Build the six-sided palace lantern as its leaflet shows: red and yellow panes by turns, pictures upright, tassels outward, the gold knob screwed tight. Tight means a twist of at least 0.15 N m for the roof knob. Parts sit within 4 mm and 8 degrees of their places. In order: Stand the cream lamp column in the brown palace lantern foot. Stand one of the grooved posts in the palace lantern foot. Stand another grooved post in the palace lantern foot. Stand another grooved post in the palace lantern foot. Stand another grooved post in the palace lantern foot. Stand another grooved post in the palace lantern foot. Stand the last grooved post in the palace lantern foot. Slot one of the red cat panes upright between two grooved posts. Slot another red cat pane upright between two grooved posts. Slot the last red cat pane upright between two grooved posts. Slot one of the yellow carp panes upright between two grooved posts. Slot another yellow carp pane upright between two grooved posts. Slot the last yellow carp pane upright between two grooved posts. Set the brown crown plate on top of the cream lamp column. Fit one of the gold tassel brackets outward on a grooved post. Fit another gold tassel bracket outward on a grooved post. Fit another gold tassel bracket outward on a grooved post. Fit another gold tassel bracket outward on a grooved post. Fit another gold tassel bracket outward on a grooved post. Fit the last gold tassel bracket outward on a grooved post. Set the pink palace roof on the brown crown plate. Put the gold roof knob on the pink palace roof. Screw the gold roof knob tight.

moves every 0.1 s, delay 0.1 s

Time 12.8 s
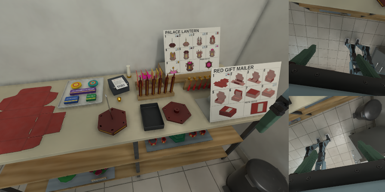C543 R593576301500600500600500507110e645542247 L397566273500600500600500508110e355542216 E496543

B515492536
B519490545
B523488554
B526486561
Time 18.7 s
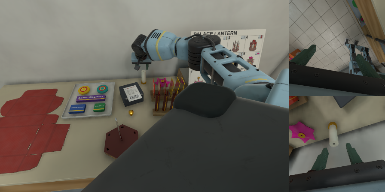C547 R497622428502591542400500503050e549554351 L393564195500600500571500571110e398541125 E455546

hold
hold
R502507502
R504514505
R504520505
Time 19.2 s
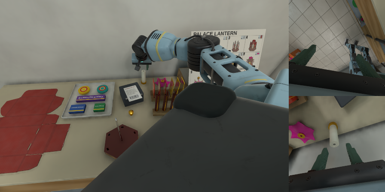C547 R498624428502591542400500503050e549555351 L393564195500600500571500571110e398541125 E455546

R502521504
R502521502
R501516501
R500509500
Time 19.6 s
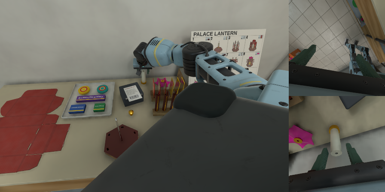C547 R499633430502591542400501503050e545561350 L393564195500600500571500571110e398541125 E455546

hold
hold
R500500500500500500497
hold
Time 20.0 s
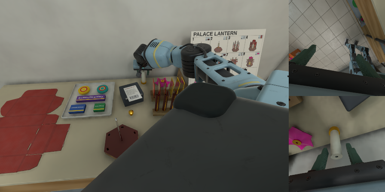C547 R498634430502591542400500503050e545561350 L393564195500600500571500571110e398541125 E455546

R500500500500500500497
hold
R501500500500500500497
hold
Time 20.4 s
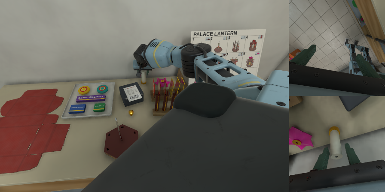C547 R499634430502591542400500503041e545561350 L393564195500600500571500571110e398541125 E455546

R500500500500500500497
hold
R500500500500500500497
hold
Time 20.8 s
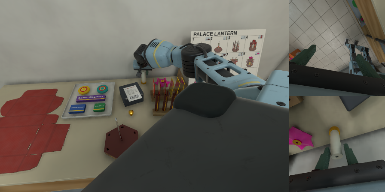C547 R499634430502591542400500503035e545561350 L393564195500600500571500571110e398541125 E455546

R500500500500500500497
hold
R500500500500500500497
hold
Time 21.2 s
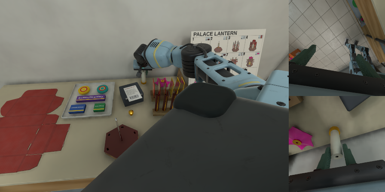C547 R499634430502591542400500503029e545561350 L393564195500600500571500571110e398541125 E455546

R500500500500500500497
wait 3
R500494500
R500485500
R500472500e507483503
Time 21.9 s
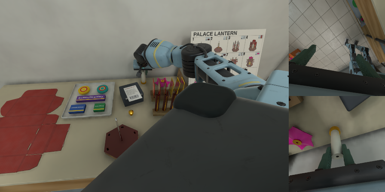C547 R499633430502591542400500503027e546561350 L393564195500600500571500571110e398541125 E455546

R499461499500499500500e510478503
R497455493500497500500e516477503
R495457484499495500500e521478502
R489463470499491500500
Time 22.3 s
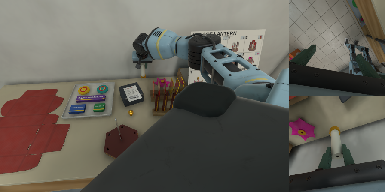C547 R498618429501590543400500501027e551552352 L393565195500600500571500571110e398541125 E455546

R484471457500488500500
R481478450500485500500
R480481446499484500500
R479482445499484500500
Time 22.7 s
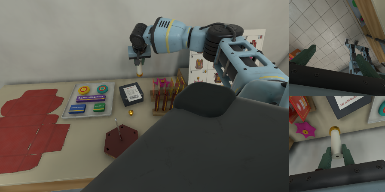C547 R492604412493590542401500483027e562546351 L393565195500600500571500571110e398541125 E455546

R479482445499484500500e510491498
R480482445499484500500
R480481445499483500500
R479481445499483500500
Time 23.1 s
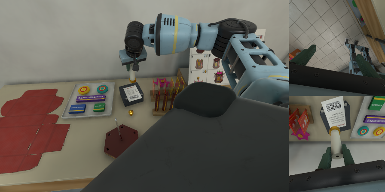C547 R483596387483591539408500460027e567543350 L393565195500600500571500571110e398541125 E455546

R479482445499484500500
R479482445499484500500e489491502
R479482445499483500500e487489502
R480482445499483500500e481489501
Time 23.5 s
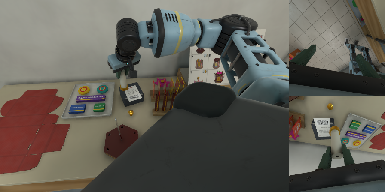C547 R474587363474591534421500439027e565539350 L393565195500600500571500571110e398541125 E455546

R480481445500484500500e477488501
R480482445500484500500e473488501
R480482445499484500500e470488500
R480480446499484500500e468485498
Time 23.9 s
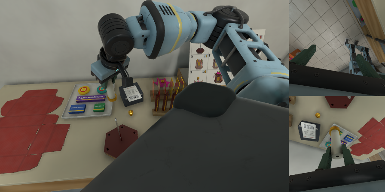C547 R465579339467591526439500421027e556534351 L393565195500600500571500571110e398541125 E455546

R481482447499484500500
R484485453500486500500
R487489462500488500500
R491499474499492500500
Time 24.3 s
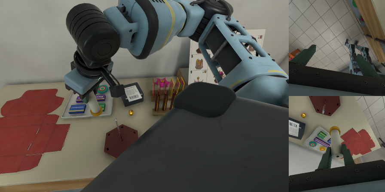C547 R457572316462591518459500409027e542528350 L393565195500600500571500571110e398541125 E455546

R495510485499496500500
R498515494500498500500
R499514499
R500508500
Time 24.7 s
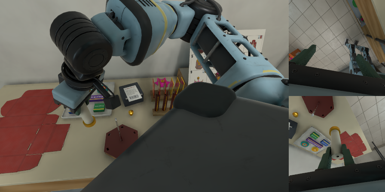C547 R454574308461591514466500406027e536529349 L393565195500600500571500571110e398541125 E455546

R500502500
hold
hold
B500500496
B500501483
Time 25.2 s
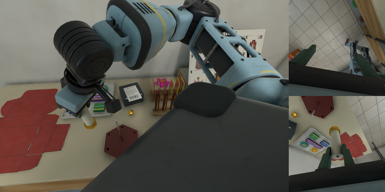C547 R454576308461591514466500406027e536530349 L393565195500600500571500571110e398541125 E455546

B499501467
B499501452
B499501441
B500502435
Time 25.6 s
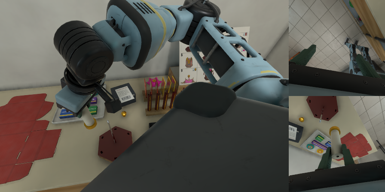C547 R454576308461591514466500406027e536530349 L393565195500600500571500571110e398541125 E455546

B500502436
B499502441
B499501451
B500501465
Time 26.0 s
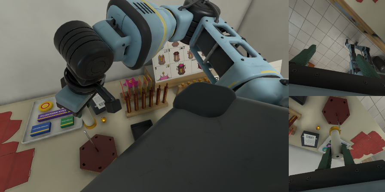C547 R454576308461591514466500406027e536530349 L393565195500600500571500571110e399541125 E455546

B500500482
hold
hold
hold
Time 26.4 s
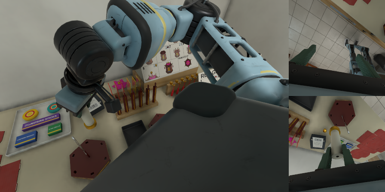C547 R454576308461591514466500406027e536530349 L393565195500600500571500571110e398541125 E455546

hold
hold
R499503500
R498505499
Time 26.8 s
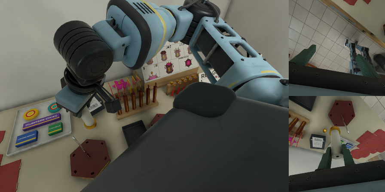C547 R454576308461591514466500406027e536530349 L393565195500600500571500571110e398541125 E455546

R498506499
R499506500
R500504500
hold
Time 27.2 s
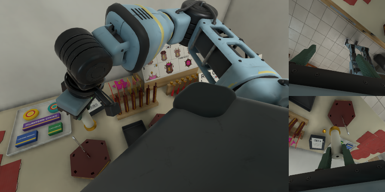C547 R454579308461591514466500406027e535532349 L393565195500600500571500571110e398541125 E455546

R500500500
hold
R499500500
R494500497
R488500492
R478500486
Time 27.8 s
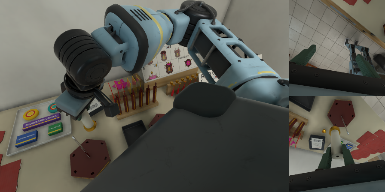C547 R453579307461591514466500406027e533532349 L393565195500600500571500571110e398541125 E455546

R471500483
R475500485
R484500490
R493499496
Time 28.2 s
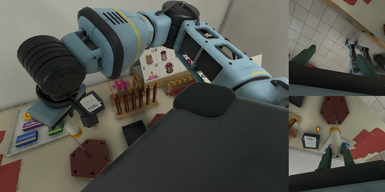C547 R442579301461591514466500406027e521531345 L393565195500600500571500571110e399541125 E455546

hold
R500500500
hold
hold
hold
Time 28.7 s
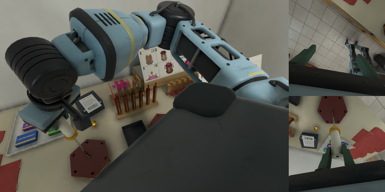C547 R440579300461591514466500406027e519531344 L393565195500600500571500571110e398541125 E455546

R500501500
R501503499
R501505499
R500506500
R500506500
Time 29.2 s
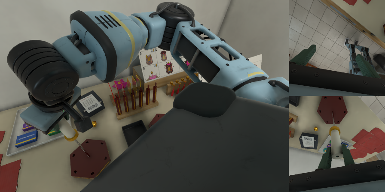C547 R441580299461591514466500406027e518532344 L393565195500600500571500571110e398541125 E455546

R500505500
R500505500
R500505500
R500505500
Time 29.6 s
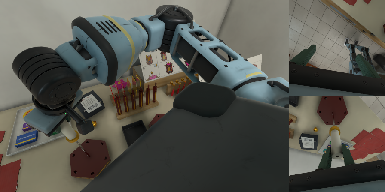C547 R440583300461591514466500406027e518533345 L393565195500600500571500571110e398541125 E455546

R500505500
R500504500
R500502500
hold
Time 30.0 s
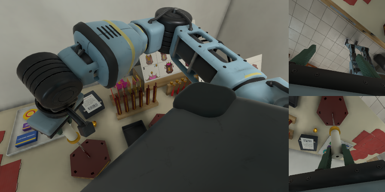C547 R440585300461591514466500406027e518535345 L393565195500600500571500571110e398541125 E455546

hold
R500506500
R500513500
R500520500e499508500
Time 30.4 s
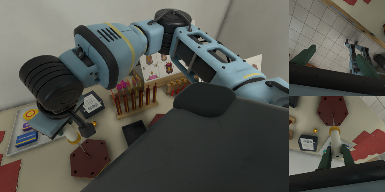C547 R440587300461591514466500406027e518535345 L393565195500600500571500571110e398541125 E455546

R500525500e499510500
R500528499
R501529500
R501528500
